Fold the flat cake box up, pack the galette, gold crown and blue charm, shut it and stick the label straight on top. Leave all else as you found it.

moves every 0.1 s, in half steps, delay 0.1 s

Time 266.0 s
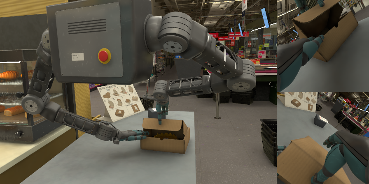C510 R524591549503599516517484597096t516491623i521606624m504606626r488606622e592528465 L490630542534590527428544446030t556396574i527357597m505346602r481355597e374555515

Lm492499496r512511511
Lm492497493
Lm491498495
Lm491498495r513513513
hold
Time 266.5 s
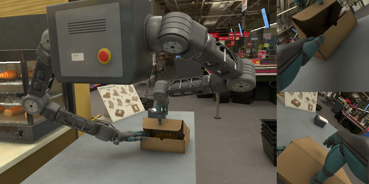C510 R524591549503599516517484597096t516492623i521606624m504606626r488606622e592528465 L489631542533591526428542445029t556396574i527357597m505347600r481353595e374555515

R502508501503502500500 Lm491496494r513513513
R504512505506502499500t502500500 Lm490497496
R507516510508502499500 Lr514514513
R508518513511502498500 Lm490497497
R506514515514502498500e496508499
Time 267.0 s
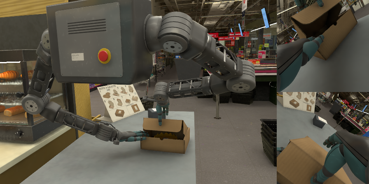C510 R525593551504598519518480596096t517490623i521606624m504606626r488606622e592529465 L489631542533591526428542445029t556396574i527357597m505347600r481353595e374555515

R508510516515502496500 Lm490498498r514516514
R506502515515500496500t501502500 Lm490498498r515517515
R502492504511500498500 Lr515518515
R499484494511500498500t500503501
R499478492 Lm491499499
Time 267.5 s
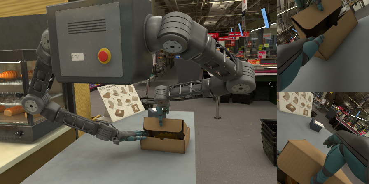C510 R526592553505596529518471594096t516490622i521606624m504606626r488606622e591530464 L489631542533591526428542445031t556396574i527357597m502344598r483355597e374555515

R498478489508502499500t500503501 L497514490r512517514
R500476490 Lm494500500r512517514
R499474492506500499500 Lm495503503r511518515
R500472497507500498500 Lm495504504
R501472498 Lm495504505
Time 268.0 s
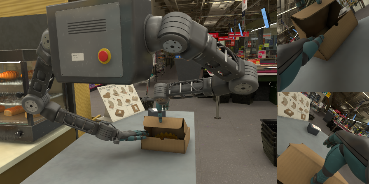C510 R525585551506594534518466592096t516490623i521606624m504606626r488606622e593530462 L489630543534590526428543445031t556396574i527357597m502343598r484356598e374555515

R500474497503500500500t500502500e506488502 Lm496504505r510517514
R501476496503500500500t499499500e506488502
R501488496503500500500t499497500 Lm496503503r509516514
Rt499496500 Lm497503503
R500500497 Lr508516514
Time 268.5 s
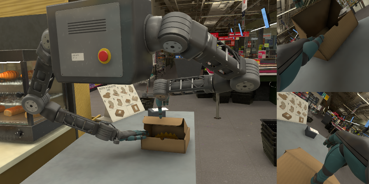C510 R526580551507593537518463591096t515489623i521606624m504606626r488606622e594528462 L489630543534590527428543445031t556396574i527357597m502344599r485356599e374555515

Lm498505506r508515513
Lm498506507r507515513
Lr506515513
hold
Lm498506507r505514512
Lm498507507r504514512
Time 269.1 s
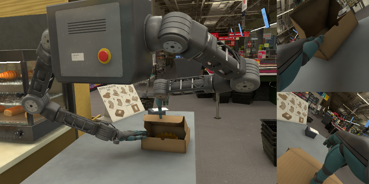C510 R526580551507593537518463591096t515487623i521606624m504606626r488606622e594528461 L489630542534590526428543446030t556396574i527357597m503345600r485356599e374555515

L493512492
L488500496m499507507r503513511
L476494499r503512510
Rt500501500 L454494501m499505506r502510509
L442498507495500506500m498504504r501510508
L444498518492496507500m497502502
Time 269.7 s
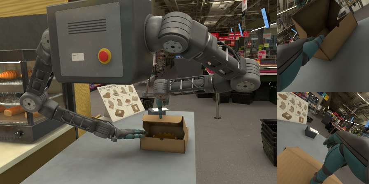C510 R526580550507593537518463591096t516488623i521606624m504606626r488606622e594528461 L484628543532591525427541446028t556396574i527357597m505350606r487362605e368550517

L461496539487492510500r500507506e484468538
L484494565481488518500m497500500r499506505e508472566
L501492586475484527500m496500499r499505504
Rt500499500 L511494593471482529500m496499499r498504504
R500500500 L514496592471484529500m497499499r497503503
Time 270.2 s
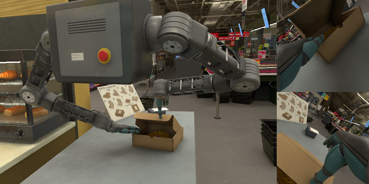C510 R525580550507593537518463591096t515488623i521606624m504606626r488606622e594528461 L479625555521596518427527437028t556396574i527357597m505350606r487361603e369545528

L515500594473492530500m497499499r497502502
L517504598474502528500r496504503
L527502605479516522500r498502502e572462584
L535502608484528518500r499501501
L536504609486532515500r501500500
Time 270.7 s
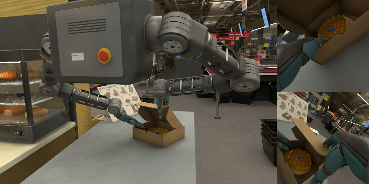C510 R525580550507593537518462591096t515487623i521606624m504607625r488606622e594528462 L484624580498600500424498435029t556396574i527357597m505347602r481361603e384539547

L540504600488532513500r502499499
L551506575490534510500r503498498
L563508546494536508500m496501502r503497498
L575514513495536506500r504496497
L580518492496538505500r504496496
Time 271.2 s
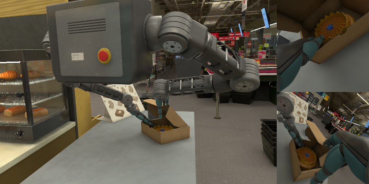C510 R525580551507593537518462591096t515487623i521606624m504607625r488606622e594528462 L498625604487599496408486465030t556396574i527357597m504346601r480358600e414532560

L580522482498538503500m497501501r505498497
L568524476496534505500r506502502
L541518468496522505500r506498498
L516516465m497501501r507498497
hold
